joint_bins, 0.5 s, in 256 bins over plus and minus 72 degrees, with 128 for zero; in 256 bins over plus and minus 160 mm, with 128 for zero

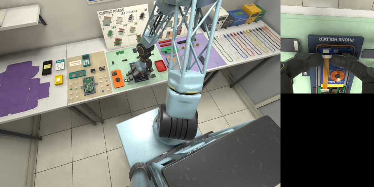R joints 30 35 22 132 -34 19 -61, 526 -69 25, 0 4 -100, 13 99 4, 13, tips 0 -20 158, 30 121 160, 0 16 160, -30 117 163. Torso joints 501. Base. Camera -1 178 831, 42 -18 -89, -39 -92 0

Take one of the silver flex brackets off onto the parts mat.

129 127 129 128 129 129 127 0 128 128 128 128 119 134 128 128 128 128 121 133 128 128 128 128
